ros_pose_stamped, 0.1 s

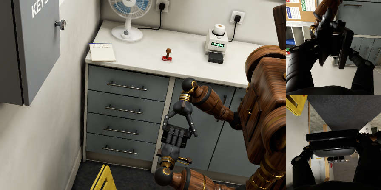R 423 -64 895, 14 80 -58, -99 17 0, 97, tips 0 -58 146, 23 62 147, 0 57 147, -23 89 140. L 430 -8 898, -17 -99 1, 3 -1 -100, 69, tips 0 45 145, 23 -42 147, 0 -42 147, -23 -41 147. Camera 584 1136 1949, 1 -81 -59, -99 -10 12
right_pose: {position: {x: 0.4228, y: -0.0637, z: 0.8946}, orientation: {x: -0.573, y: 0.679, z: 0.295, w: 0.352}}
right_gripper: {position: 0.0971}
right_thumb: {thumb_x: 0.0000, thumb_y: -0.0581, thumb_z: 0.1457}
right_index: {index_x: 0.0230, index_y: 0.0619, index_z: 0.1468}
right_middle: {middle_x: 0.0000, middle_y: 0.0566, middle_z: 0.1470}
right_ring: {ring_x: -0.0230, ring_y: 0.0888, ring_z: 0.1402}
left_pose: {position: {x: 0.4298, y: -0.0078, z: 0.8981}, orientation: {x: -0.070, y: -0.701, z: 0.708, w: 0.047}}
left_gripper: {position: 0.0691}
left_thumb: {thumb_x: 0.0000, thumb_y: 0.0451, thumb_z: 0.1447}
left_index: {index_x: 0.0230, index_y: -0.0418, index_z: 0.1468}
left_middle: {middle_x: 0.0000, middle_y: -0.0416, middle_z: 0.1468}
left_ring: {ring_x: -0.0230, ring_y: -0.0414, ring_z: 0.1467}

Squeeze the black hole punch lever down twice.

right_pose: {position: {x: 0.4226, y: -0.0639, z: 0.8954}, orientation: {x: -0.573, y: 0.679, z: 0.295, w: 0.353}}
right_gripper: {position: 0.0822}
right_thumb: {thumb_x: 0.0000, thumb_y: -0.0239, thumb_z: 0.1448}
right_index: {index_x: 0.0230, index_y: 0.0260, index_z: 0.1468}
right_middle: {middle_x: 0.0000, middle_y: 0.0226, middle_z: 0.1448}
right_ring: {ring_x: -0.0230, ring_y: 0.0890, ring_z: 0.1401}
left_pose: {position: {x: 0.4303, y: -0.0057, z: 0.8949}, orientation: {x: -0.070, y: -0.687, z: 0.722, w: 0.048}}
left_gripper: {position: 0.0659}
left_thumb: {thumb_x: 0.0000, thumb_y: 0.0458, thumb_z: 0.1447}
left_index: {index_x: 0.0230, index_y: -0.0392, index_z: 0.1463}
left_middle: {middle_x: 0.0000, middle_y: -0.0390, middle_z: 0.1463}
left_ring: {ring_x: -0.0230, ring_y: -0.0388, ring_z: 0.1462}
